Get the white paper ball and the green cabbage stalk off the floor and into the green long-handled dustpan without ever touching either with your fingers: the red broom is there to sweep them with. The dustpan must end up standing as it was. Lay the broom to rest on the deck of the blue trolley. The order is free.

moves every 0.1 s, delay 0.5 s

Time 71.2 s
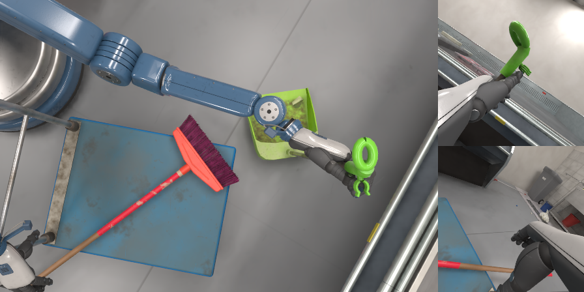C586 R355802178500600500525500403136t521485675i530648677m506649678r482650673l460647646e239706225 L572727231518518403405529488000t603374617i533385648m506379659r481389650l455402630e430738324

Lt493493496i500500501m501519488r501518488l502514490
Lm501517486r501516487l501512488
Lm500514485r501514486l501510488
Lm500513485r500512485l501508487
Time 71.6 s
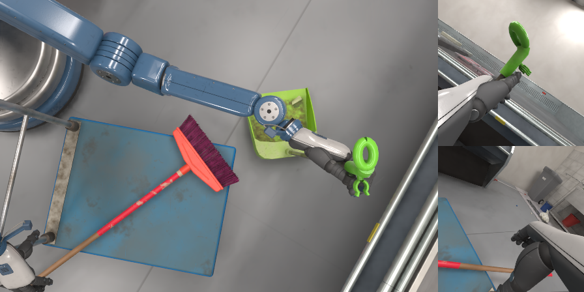C586 R355802178500600500525500403136t521485675i530648677m506649678r482650673l460647646e239706225 L572727231518518403405529488000t598371617i532388648m506385656r481393648l455406628e430738325

Lm500510484r500509484l501506487
Lm500509484r500508484l500506487
Lm500509483r500508484l500506487
Lm500509483r500508483l500499502
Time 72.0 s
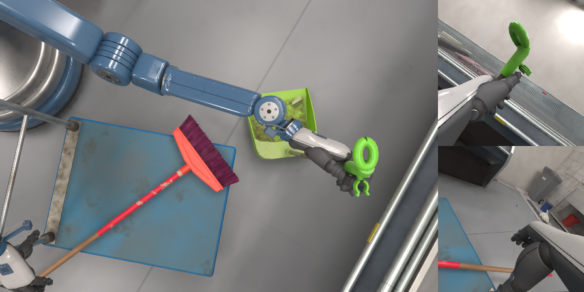C586 R354802178500600500525500403136t521485675i530648677m506649678r482650673l460647646e239706225 L572727231518518403405529488000t599372617i532387649m507411636r483418629l458425611e430738325

Li500508494m500504493r500504493l500499500
Lm500500501r500500501l499500500
Li500508495m500499500r500500501l499500500
Li500506497m500500499l500500499
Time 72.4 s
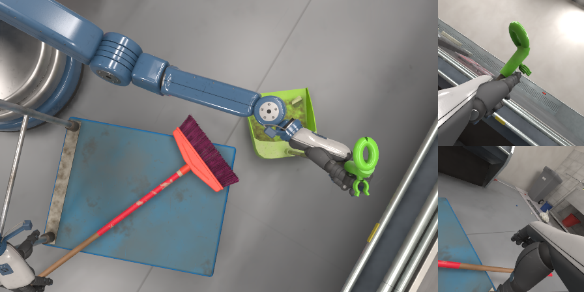C586 R355802178500600500525500403136t521485675i530648677m506649678r482650673l460647646e239706225 L572726231518517403405529487000t599372617i532387648m507424614r483430607l459434596e430738324

Li500507496m500500499r500500499l500500499
Li500507496m500500499r500500499
Li500506496
Lm500500498r500500498
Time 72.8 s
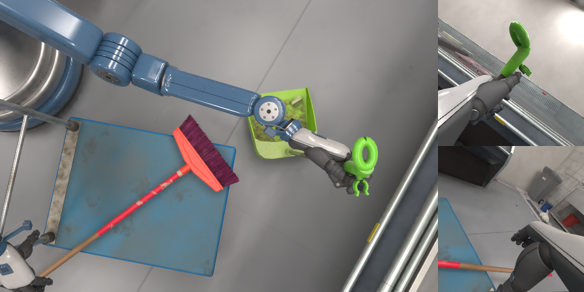C586 R355802178500600500525500403136t521485675i530648677m506649678r482650673l460647646e239706225 L572726231518517403405529487000t599372617i532394642m507428608r483433601l459434597e430738324

Li500503498m500500498r500500498
Li500503498m500500498r500500498l500500499
Lm500500498r500500498
Li500503498m500500498r500500498
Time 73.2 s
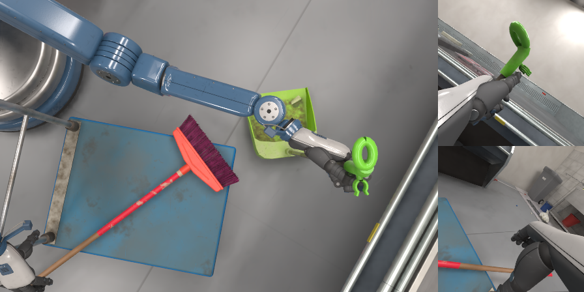C586 R355802178500600500525500403136t521485675i530648677m506649678r482650673l460647646e239706225 L572726231518517403405529487000t599372617i532400637m507428606r483434599l459434597e430738324

L500496500500500502500m500500498r500500498
L500494499502501503500i500503498m500500498r500500498
L501492498504501503500m500500498r500500498
L502491499505500502500i500502498m500500498r500500498
L500491500506501501500i500502498m500500498r500500498
L496492501507502501500m500500498l499500497
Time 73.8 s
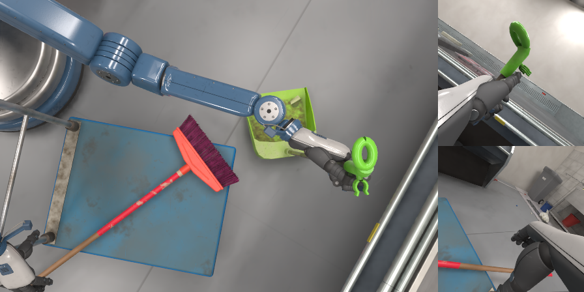C586 R355802178500600500525500403136t521485675i530648677m506649678r482650673l460647646e239706225 L572726231518517403405529488000t599372617i532402634m507428602r483434596l459434597e430738324

L488493506506504501500i500502498m500500498r500500498
L478495512506507500500m500500498
L469497517505511500500i500502498m500500498r500500498
L461498521504513500500i500502498m500500498
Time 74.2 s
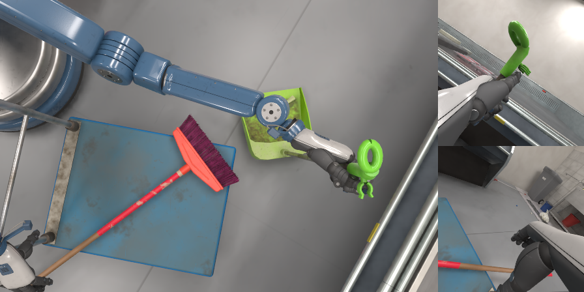C586 R354802178500600500525500403136t521485675i530648677m506649678r482650673l460647646e239706225 L572725230516521404404527490000t599372617i532404632m507428600r483434593l460435599e432735325

L456498525503515500500m500500498r500500498
L454498526503516500500i500502498m500500498
L454497527503516500500m500500498r500500498
L454498527503516500500i500502498m500500498
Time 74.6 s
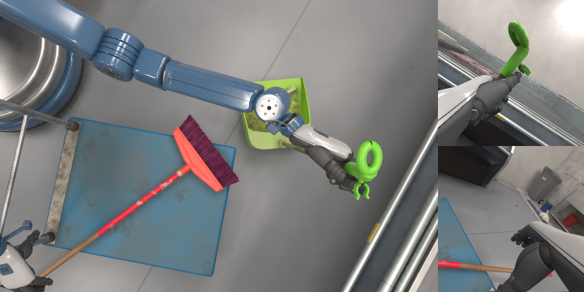C586 R355802178500600500525500403136t521485675i530648677m506649678r482650673l460647646e239706225 L566724234509526404404526498000t599372617i532404630m507428597r483434592l460435598e430742331

L455498527503516500500m500500498r500500498
L456497527503516500500i500502498m500500498e495510521
L456496527503516499500m500500498e495509520
L456497527503515499500i500502498m500500498r500500498e496508522
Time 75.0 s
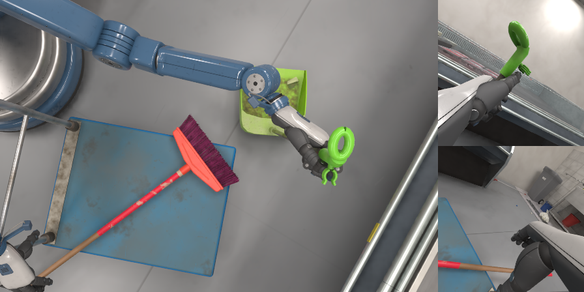C586 R354802178500600500525500403136t521485675i530648677m506649678r482650673l460647646e239706225 L546724244491527404405527516000t599372617i532405628m507428594r483435590l460435598e424755343

L457497528503515499500m500500498e496507523
L457496528503515499500i500502498m500500498e497505522
L457497527502516499500m500500498r500500498e497504522
L458496528502516499500i501502498m500500498
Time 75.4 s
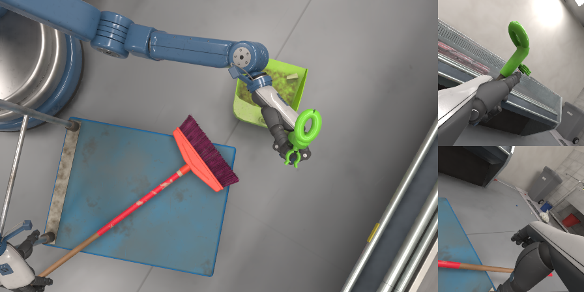C586 R354802178500600500525500403136t521485675i530648677m506649678r482650673l460647646e239706225 L526725255473527408410526534000t599372617i532405626m507429592r483435589l460435598e419763352

L460496529502515499500m500500498
L460496529502515499500i500502498m500500498r500500498
L460496529502515499500m500500498
L460496529502515499500i500502498m500500498
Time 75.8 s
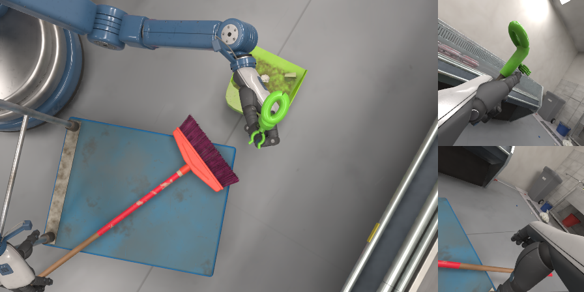C586 R354802178500600500525500403136t521485675i530648677m506649678r482650673l460647646e239706225 L506725267457528414418526550000t599372617i532406624m507430591r483436588l460435598e414768361

L461496529501515499500m500500498r499500498
L462496529501516499500i500502498m500500498
L463495530501516499500
L463495531501516499500i500502498m500500498r500500498
